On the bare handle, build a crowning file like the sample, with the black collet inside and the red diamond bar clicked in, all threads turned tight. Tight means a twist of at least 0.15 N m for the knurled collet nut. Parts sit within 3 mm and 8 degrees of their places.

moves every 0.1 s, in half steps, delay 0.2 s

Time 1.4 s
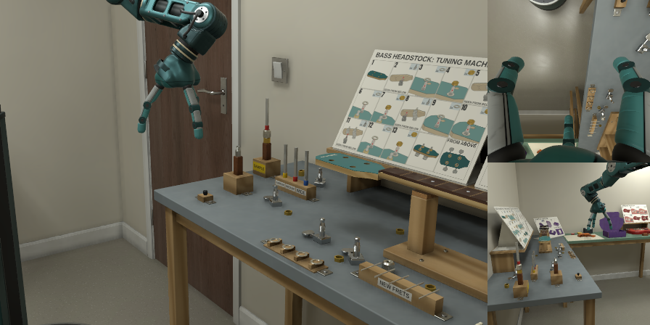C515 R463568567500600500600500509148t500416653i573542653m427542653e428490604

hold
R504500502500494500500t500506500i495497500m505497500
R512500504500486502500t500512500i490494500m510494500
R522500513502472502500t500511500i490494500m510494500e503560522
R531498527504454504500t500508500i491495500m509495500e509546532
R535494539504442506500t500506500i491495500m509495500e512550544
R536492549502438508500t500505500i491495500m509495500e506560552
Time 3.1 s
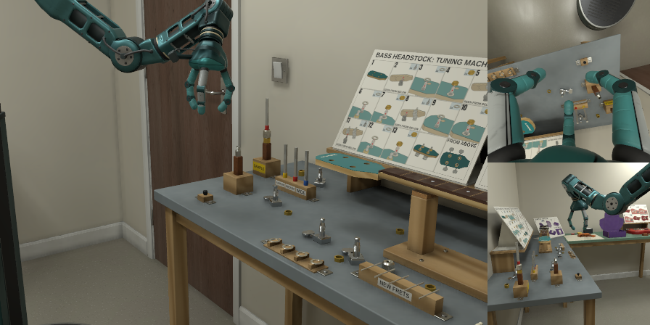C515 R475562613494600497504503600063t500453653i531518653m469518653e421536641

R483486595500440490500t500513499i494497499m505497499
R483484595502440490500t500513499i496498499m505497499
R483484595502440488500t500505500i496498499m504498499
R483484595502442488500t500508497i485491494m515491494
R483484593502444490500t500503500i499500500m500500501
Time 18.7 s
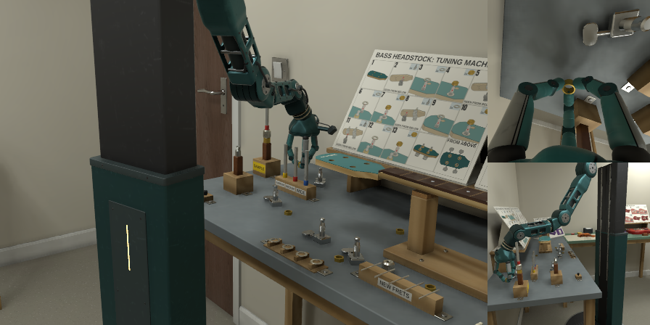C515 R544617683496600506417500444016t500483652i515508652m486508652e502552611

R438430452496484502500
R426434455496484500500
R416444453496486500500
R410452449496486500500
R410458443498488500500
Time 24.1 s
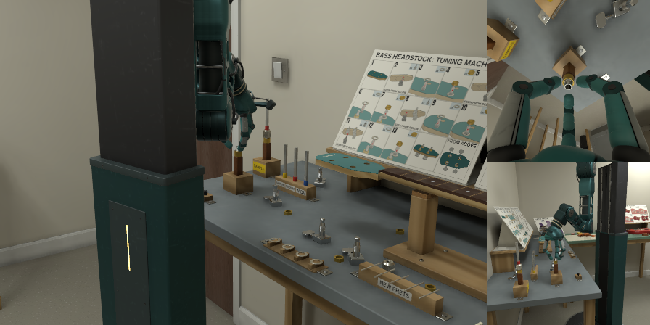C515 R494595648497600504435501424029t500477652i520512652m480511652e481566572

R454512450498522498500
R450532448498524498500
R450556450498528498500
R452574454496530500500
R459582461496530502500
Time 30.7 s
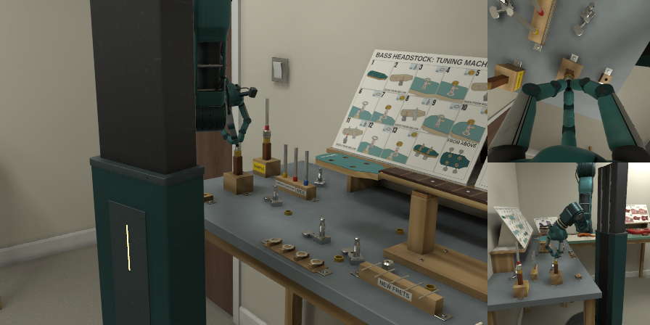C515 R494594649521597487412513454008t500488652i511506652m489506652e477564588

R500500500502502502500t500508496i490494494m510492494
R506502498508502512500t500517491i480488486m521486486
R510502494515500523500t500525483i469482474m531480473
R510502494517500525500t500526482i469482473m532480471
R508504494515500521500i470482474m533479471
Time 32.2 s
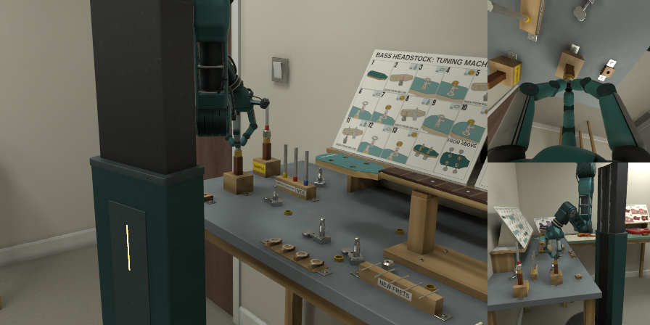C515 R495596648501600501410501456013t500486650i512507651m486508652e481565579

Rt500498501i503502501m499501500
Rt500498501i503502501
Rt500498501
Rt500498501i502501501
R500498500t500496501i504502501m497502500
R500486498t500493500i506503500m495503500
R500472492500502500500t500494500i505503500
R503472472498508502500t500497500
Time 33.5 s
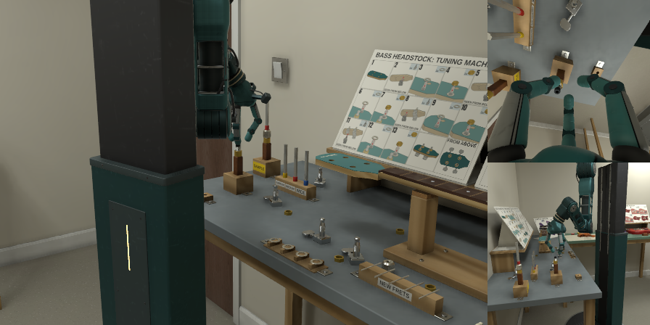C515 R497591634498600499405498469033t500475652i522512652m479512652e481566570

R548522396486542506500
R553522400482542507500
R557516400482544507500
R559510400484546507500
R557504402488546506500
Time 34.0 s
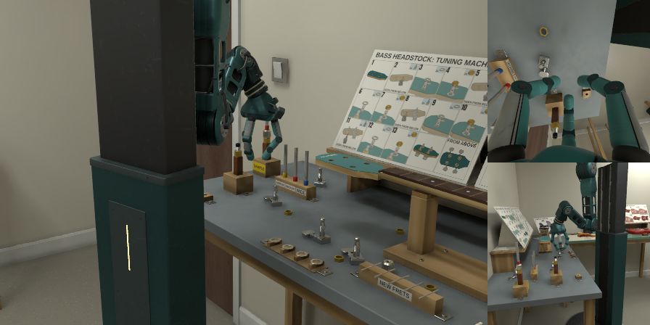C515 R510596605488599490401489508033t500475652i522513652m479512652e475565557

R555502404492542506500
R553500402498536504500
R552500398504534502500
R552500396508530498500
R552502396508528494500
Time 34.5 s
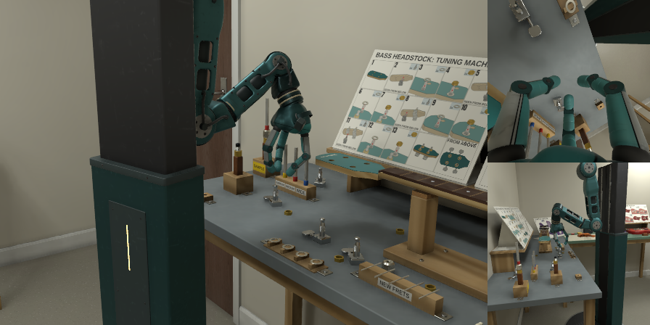C515 R524597578477597492413483546033t500475652i522513652m479512652e469565564

R556502394508528492500
R560502392508528492500
R564508392508528492500
R566514396506530492500
R571520399504530494500
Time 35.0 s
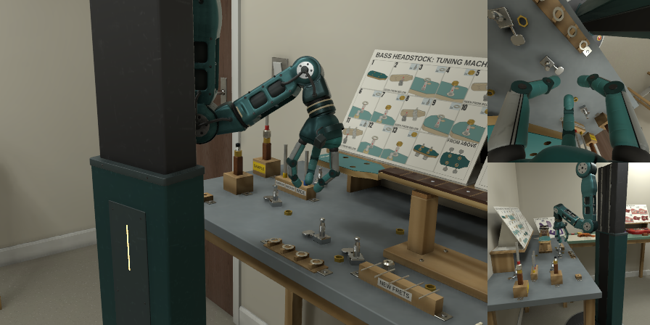C515 R539598550481598508429480567033t500475652i522513652m479512652e481566569

R575526405504530496500
R577538413504528498500
R579548419502528498500
R576556433502526498500
R570560448502522498500
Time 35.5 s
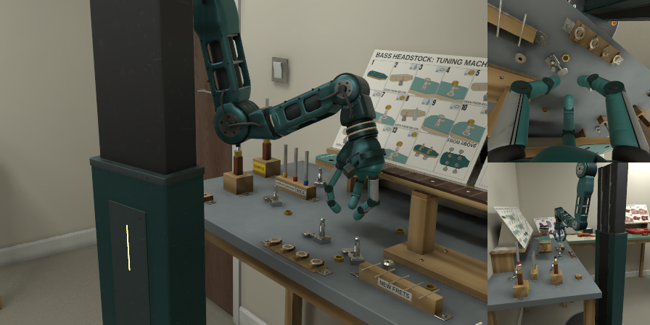C515 R558606525487597519450477583033t500475652i522513652m479512652e502562557

R553552464500516498500
R535538479498510498500
R520520491498506498500
hold
hold
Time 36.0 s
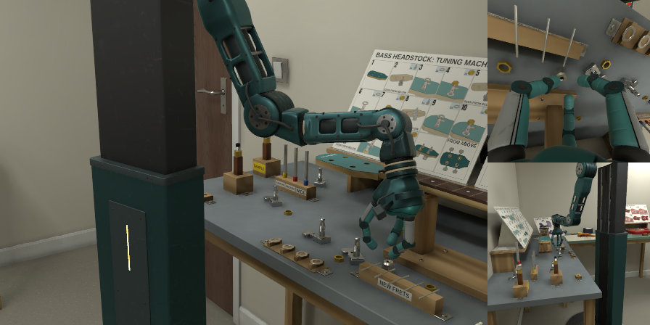C515 R572619514490597523464475590033t500475652i522513652m479512652e514557550

hold
R500508498
R500518498
R500528498
R502532498
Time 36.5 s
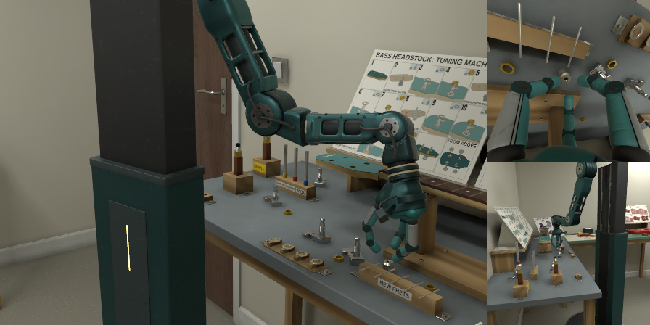C515 R572620514491597522464476590033t500475652i522513652m479512652e514557550

R500526500
R500518500
R500510500
hold
hold
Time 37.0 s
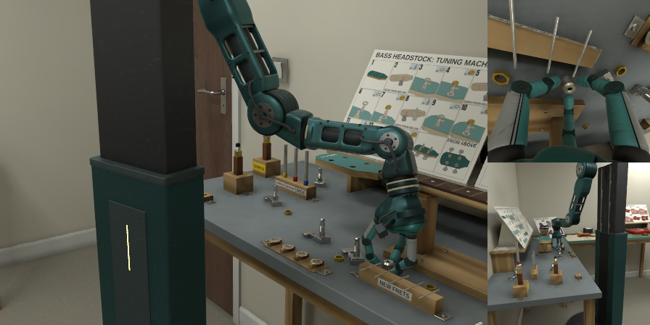C515 R573627514491597522464476590033t500475652i522513652m479512652e515556549

Rt500502500i498499500m502499500
Rt500504500i496498500m504498500
Rt500504500
Rt500504500i496498500m504498500
Rt500504500i496498500m504498500
Rt500504500i496497500m504498500
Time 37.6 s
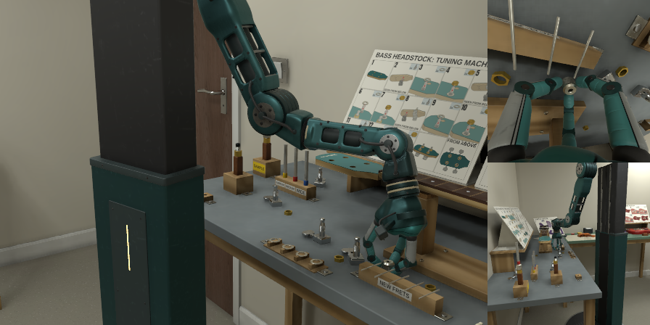C515 R573627514491597522464476590024t500480652i518511653m483510652e515556549

Rt500501499i498499499m501499499
Rt500505497i492495496m507496496
Rt500510495i486492492m513492492
Rt500513494i483490490m516491491
Ri484491491
hold
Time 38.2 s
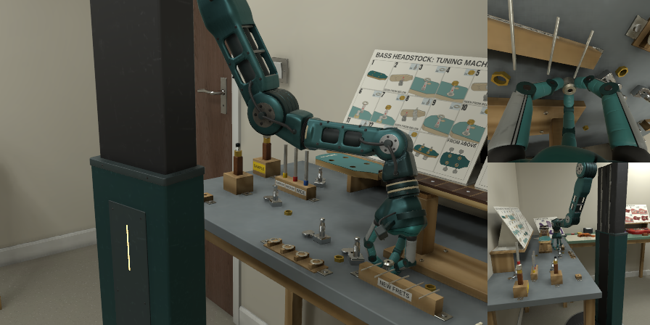C515 R573627514491597522464476590019t500482652i516509652m485509651e515556549

Rm514492493
hold
hold
R498484502500498500500
R496468504
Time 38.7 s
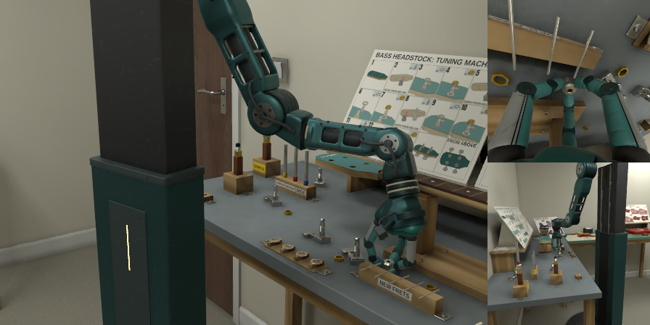C515 R573627514491597522464476590019t500482652i516509652m485508651e515556549

R490450512500494500500
R483434525500490500500
R471422541502484502500
R460416553502478502500
R454416566500472500500
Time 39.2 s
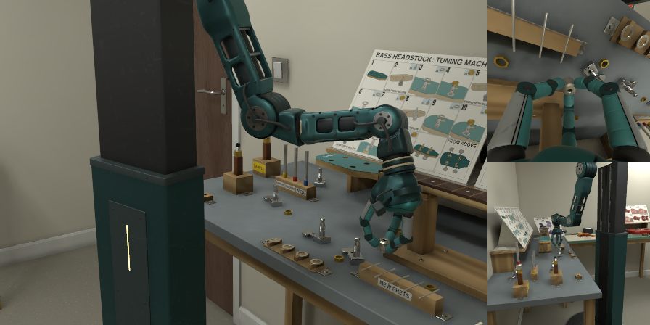C515 R569612519490597521457476587019t500482652i516509652m485508651e509559554

R455420576500468500500
R455426584500466502500
R459432591498464502500
R463440597496462500500
R470448605496462500500
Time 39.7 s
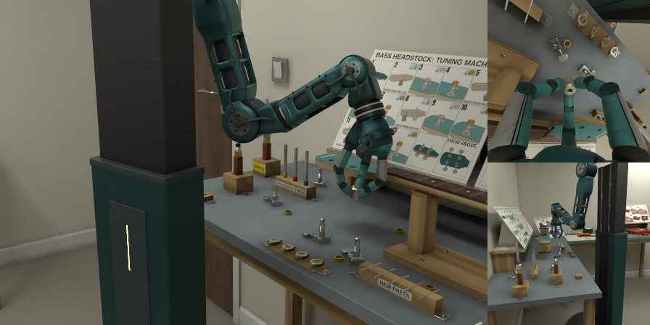C515 R556591540485598515433479571019t500482652i516509652m485508651e499563563

R478460611496462498500
R484472617496460498500
R488484616496460498500i485490491
R488492616498460496500i485490491
R486496619500462496500i485490491
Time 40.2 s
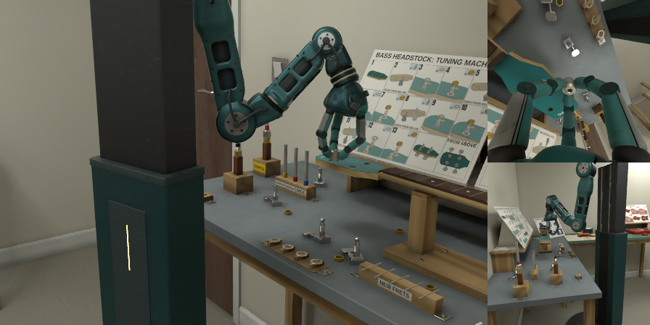C515 R550581570484599503411484543019t500482652i516509652m485508651e494565570

R484500621502462498500i485490492m513492493
R482502621504462502500i485490492m513492493
R482502619504462504500i485490492m513491493
R482504621504462504500i485490491
R482504623502462504500i485489491
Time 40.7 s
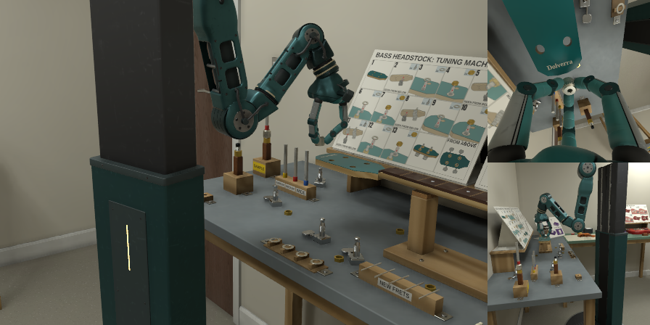C515 R545581602485599497401485508019t500482652i516509652m485508651e495564578

R482504623502462502500i485489491
R484506623502462502500i485489491
R488506622502462502500i485489491
R492504624502462502500i485489491
R498504622502462502500i485489491
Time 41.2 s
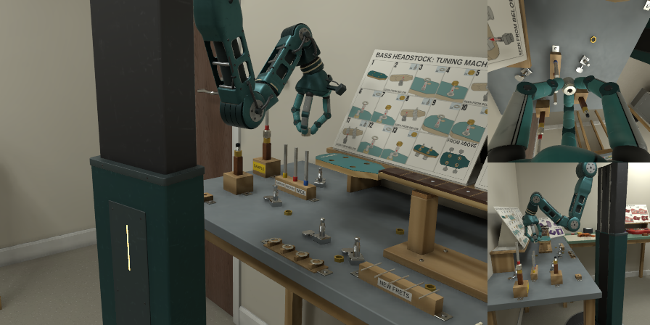C515 R541582634485598491405483472019t500482652i516509652m485508652e500560592

R504506620502462500500i486489491m513491492
R512506612502466500500i486489491m513491492
R518506603504468500500i486489492m513491493
R526508601504468500500i486489492m513491493
R531508599504470500500i486489492m513491493
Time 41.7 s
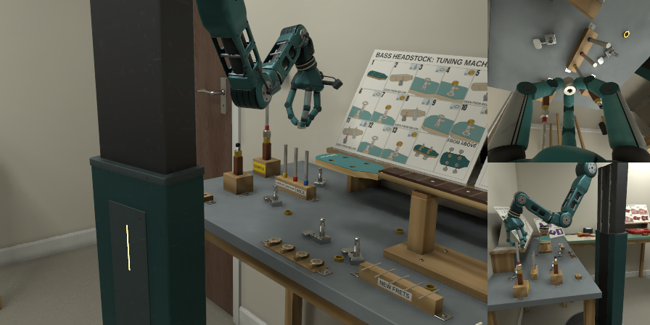C515 R543584665487598486420482442019t500482652i516509652m485508651e505551611

R527506579504476500500i486489492m513491493
R520504553502484498500i486489492m513491493
R511502526502492498500i486489491m513491492
Ri486489491m513491492
Ri486489492m513491493
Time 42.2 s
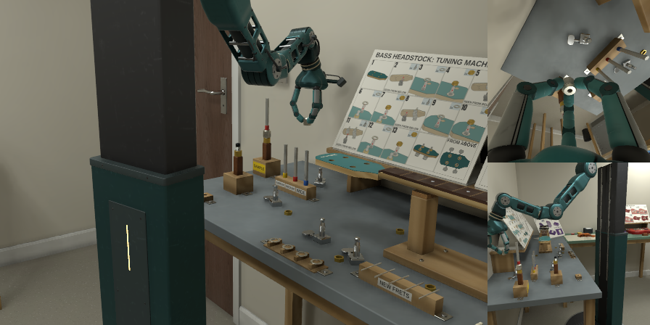C515 R549585683490598484433482428019t500482652i516509652m485508652e511540623

Ri486489492m513491493
R502500502502500500500i486489492m513491493 B499500500
Ri486489492m513491493 B493500503
R500500500i486488492m513491493 B481500507
Ri486488492m513491493 B468500513
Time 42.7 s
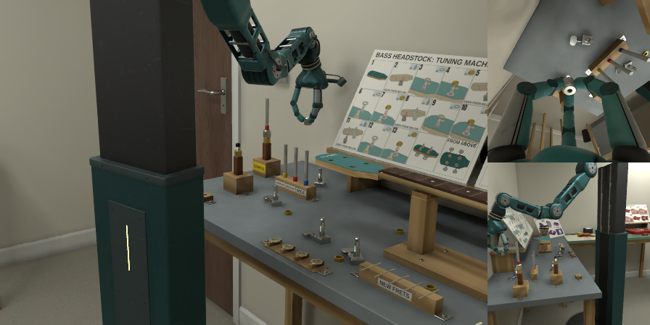C515 R548586683490598486433483428019t500482652i516509652m485508652e510540621

Ri486488492m513491493 B456499517
Ri486488491m513491493 B447499521
R492494494i486488491m513491493 B441499522
Ri486488491m513491493 B439499523
Ri486488492m513491493 B441499524
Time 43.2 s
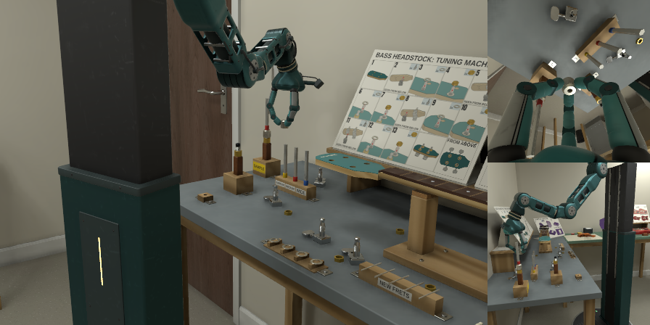C515 R523585668492599485438483423019t500482652i516509652m485508652e490540605

Ri486488492m513491493 B445499522
Ri486488492m513491493 B451499519
R504500502i486488492m513491493 B461499515
R504502502i486488491m513491492 B474499510
Ri486488491m513491493 B488500503
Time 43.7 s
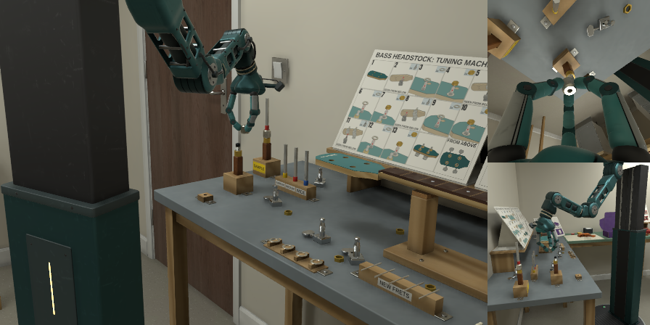C515 R498585650493599485444483419019t500482652i516509652m485508652e471540587

R506506508i486488491m512491493
R506506508498500502500i486488492m512491493
Ri486488492m512491493
R498498498i487488492m512491493
Ri486488491m512491493
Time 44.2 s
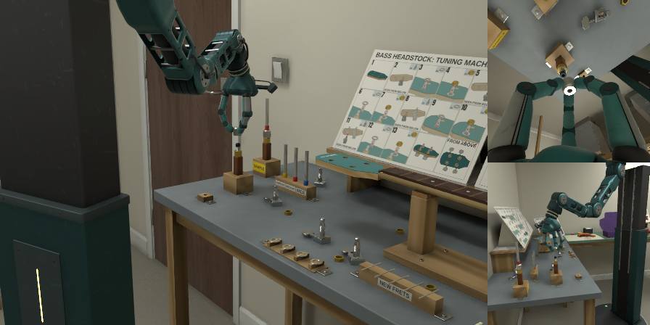C515 R495586648492598484445482419019t500482652i516509652m485508652e466540581

Ri486487491m512491493
Ri486487491m512491493
Ri487487492m512491493
Rt500513494i487487492m512491493
Ri487487491m512491493
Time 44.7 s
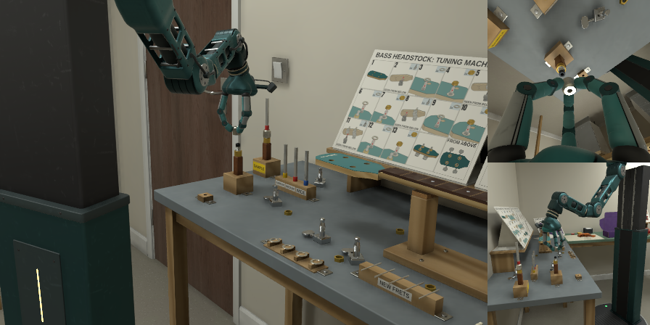C515 R494585647492598484445483418019t500482652i516509652m485508652e466540582

R502500502500500504500i487487491m512491493
R508504508498500510500i486487491m512491493
R512510512496500512500i487487492m512491493
R512516510496500514500i487487492m512491493
R508518508497500516500i487487492m512491493
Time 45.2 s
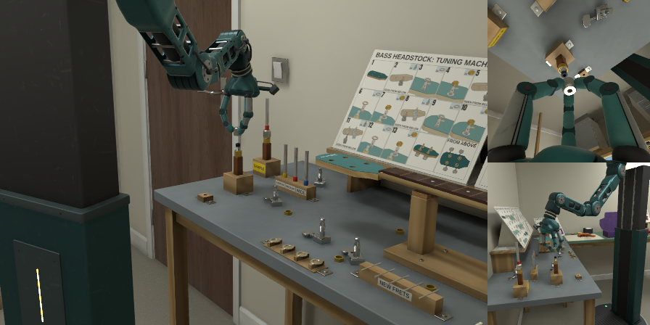C515 R495587649487598483446478419019t500482652i516509652m485508652e469536584

R506520504495500520500i487487491m512491493
R504516500494500514500i487487491m512491493
R500510500498500506500i487487491m512491493
R496508498i487487492m512491493
R496508498i487487492m512491493
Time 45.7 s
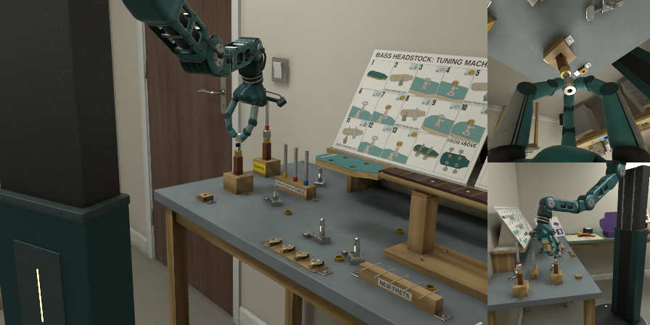C515 R497591649474594478450468420019t500482652i516509652m485508652e475529588

R498508500i487487491m512491493
R502508500i487487491m512491493
R502508500i487487492m512491494
R502510500i487487492m512491493
R500512500i487487492m512491493
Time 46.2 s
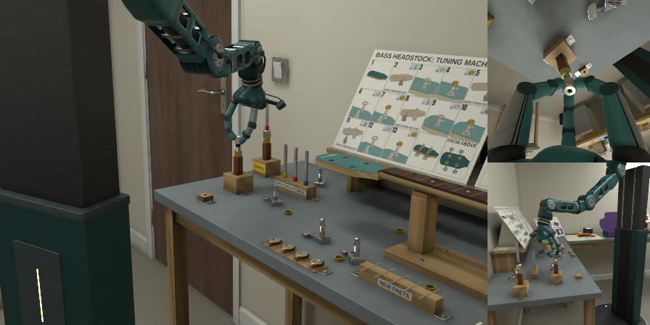C515 R496593649474594479450468420019t500482652i516509651m485508651e475529588

R498514498500500498500i487487492m511491493
R496516498504500490500i487487492m511491494
R494516496507500480500i487487492m511491494
R492516496505500484500i487487492m511491495
R494514496502500492500i488487492m511492495
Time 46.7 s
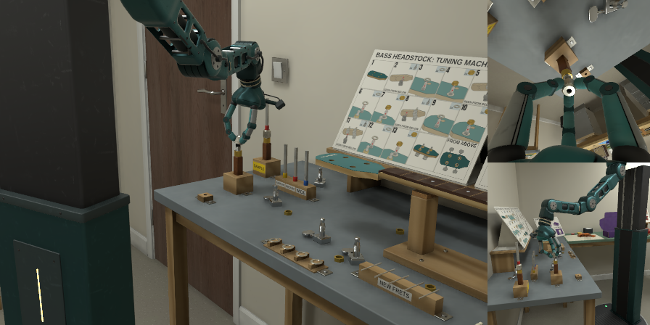C515 R496593650481597482447475419018t500482652i516509651m486508650e471534585

R498516498t500513493i488487492m510492495
Ri488487492m510492495
Ri488487493m510492495
R498512498i488487493m510492495
R498502498496500504500i488487493m510492495
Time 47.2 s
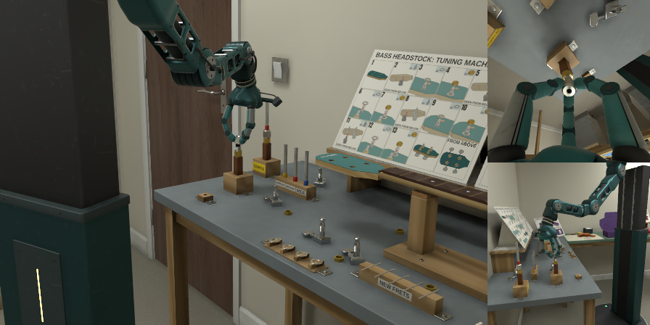C515 R496593649485597484446478418018t500483651i516509651m486508650e470536584

R500488498496500506500i488487493m510492495
R500474500500500498500i487487493m510492495
R498464500506500488500i487487492m511491494
R494466496506500486500t500513493i487487492m511491494
R494472496504500490500i487487492m511491494
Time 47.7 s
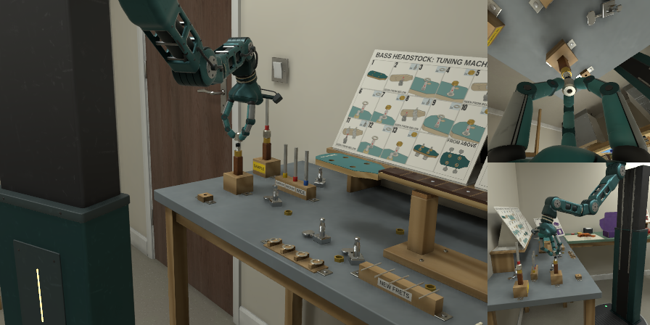C515 R496590650485597483446477419019t500483651i516509652m485509651e470536584

R496482498502500494500i487487492m511491494
Ri487487492m511491494
Ri487487492m511491494
Ri487487492m511491494
R500500500i487487492m511491494
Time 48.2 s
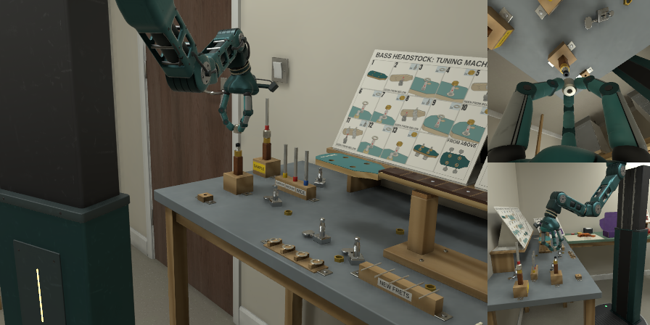C515 R495585649492599486445483418019t500483651i516509652m485509651e467539582

R498512502496500492500i487487492m511491494
R498526506491500484500i487487492m511491494
R498528510486498486500i487487492m511491494
R500524510480498495500i487487492m511491494
R500518506486500500500i487487492m511491494
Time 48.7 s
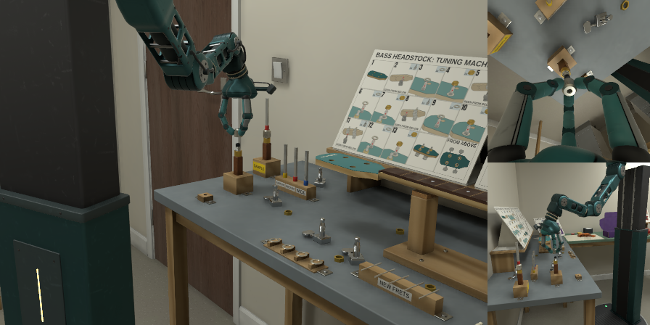C515 R495589650499598479444482419019t500483651i516509652m485509652e465537585

R502512498i487487492m511491494
R500508494i487487492m511491494
R500506494i487487492m511491494
R500506498i487487492m511491494
R500510502t501513494i487487492m511491494
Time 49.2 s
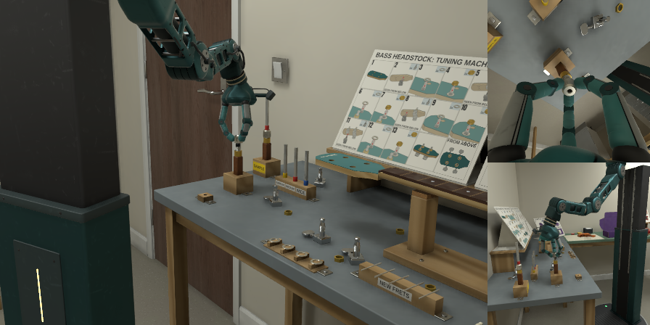C515 R495592650499596473444477420019t500483651i516509652m485509652e466533588

R500512502i487487492m511491494
R500512500i487487492m511491494
R500514498i488487492m510491494
R500516496502500500500i488487492m510492494
R500518492512500500500i488487492m510492494
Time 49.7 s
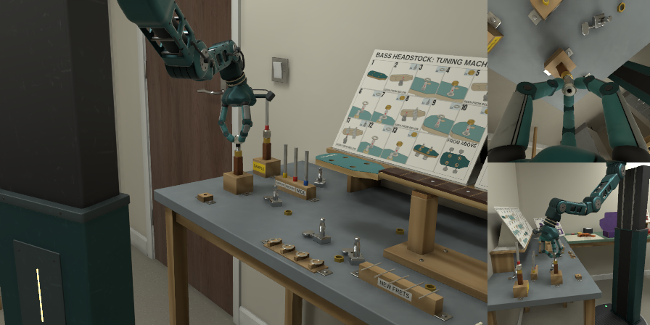C515 R495593650499596473444477420018t500483651i516509651m486508651e466532589

R500518490520500499500i488487493m510492495
R500516490514500500500i488487493m510492495
R500518494504500500500i488487494m510492496
R500518496500500500500i489487494m510492496
Ri489487494m510492496
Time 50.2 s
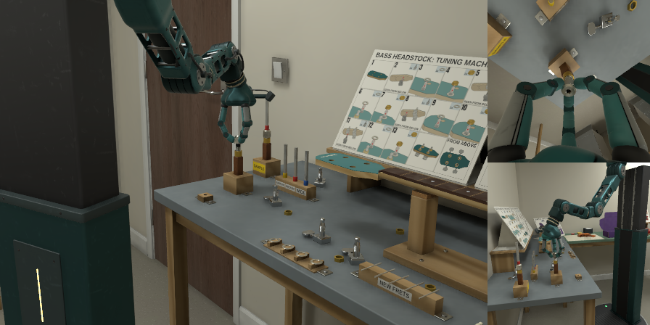C515 R495593650500599485444487418018t500482651i516509651m486508651e465540582

Ri488487493m510492495
R500516496i489487493m510492495
R500504496494500500500i489487494m510492495
R500490498492500500500i489487494m510492495
R500478500500500500500t501514493i488487493m510492495
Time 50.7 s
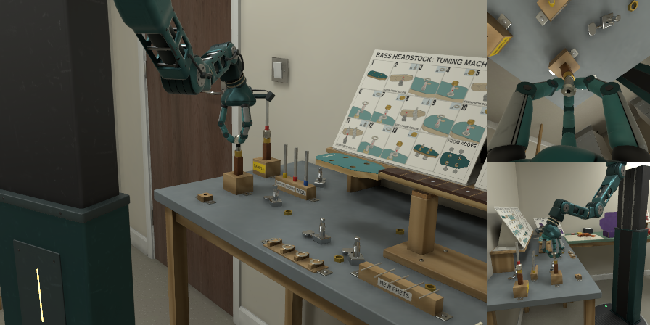C515 R495593649500599483444486418019t500482651i516509651m485508651e465540582

R500466498512500500500i488487493m510491495
R500464494516500499500i488487492m510491494
R498470494512500500500i488487492m510491494
R500484496506500500500i488487492m510491494
Ri488487492m510491494
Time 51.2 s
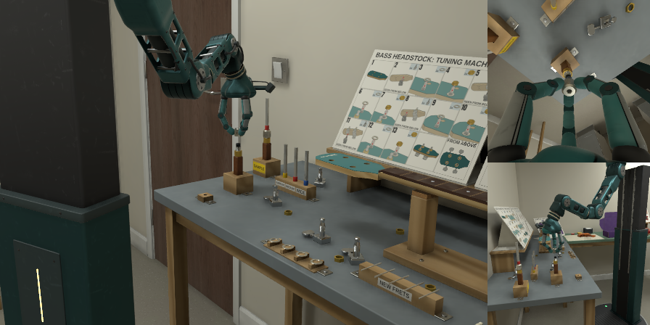C515 R495586649500600491444493418019t500483651i516509652m485508652e464543579

Ri488487492m510491494
R500500502i488487492m510491494
R498500500502500500500i488487492m510491494
R498510494516500499500i488487492m510491494
R498522488532500497500i488487492m510491494
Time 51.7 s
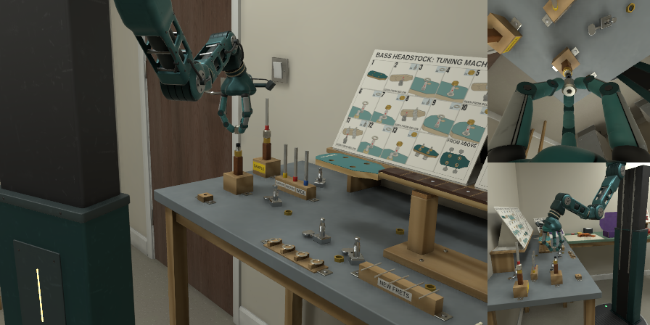C515 R495585649500600492444494417019t500483651i516509652m485508652e464544579

R499526484534500497500i488487492m510491494
R500522488528500497500i488487492m510491494
R500518496516502499500i488486492m510491494
R500514502i488486492m510491494
R500510506500500500500i488486492m510491494
